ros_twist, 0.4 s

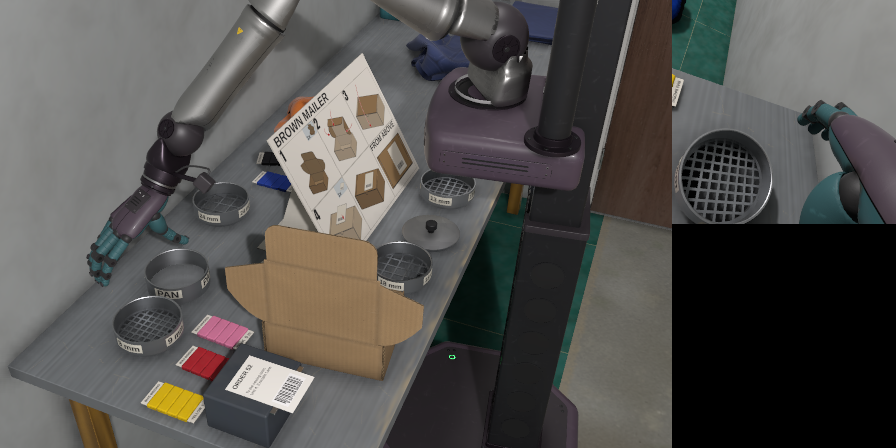R 580 383 128, 0 0 -100, 52 85 0, 96, tips 15 -33 109, 21 127 109, 4 128 111, -13 128 107, -29 120 89. Base. Camera -8 1267 956, 22 -77 -59, -96 -27 -1

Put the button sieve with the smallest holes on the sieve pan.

twist: {linear: {x: -0.023, y: 0.081, z: -0.011}, angular: {x: 0.00, y: 0.00, z: -0.67}}
gripper: {position: 0.096}
thumb: {thumb_x: 0.000, thumb_y: 0.000, thumb_z: 0.000}
index: {index_x: 0.000, index_y: 0.000, index_z: 0.000}
middle: {middle_x: 0.000, middle_y: 0.000, middle_z: 0.000}
ring: {ring_x: 0.000, ring_y: 0.000, ring_z: 0.000}
little: {little_x: 0.000, little_y: 0.000, little_z: 0.000}
cmd_vel: {linear: {x: 0.000, y: 0.000}, angular: {z: 0.000}}
